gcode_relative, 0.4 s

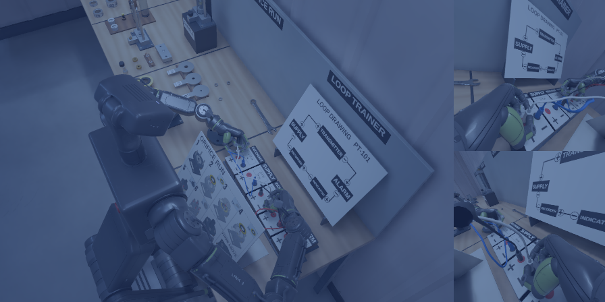R 401 -121 65, -39 63 -68, 86 51 -2, 3, tips 19 34 107, 18 57 107, 7 46 62, -10 44 56, -22 42 51. L 411 99 73, -23 -84 -49, -95 30 -7, 1, tips 16 -34 107, 19 -57 107, 7 -45 62, -10 -43 56, -22 -42 51. Base. Camera -24 -603 1294, 27 50 -82, 88 -48 -1

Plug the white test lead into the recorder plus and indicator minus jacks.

T1 G91 G1 X-3.8 Y1.3 Z1.3 A0.0 B0.0 C0.0 S0.0
T2 G91 G1 X0.0 Y0.0 Z0.0 A0.0 B0.0 C0.0 S0.0
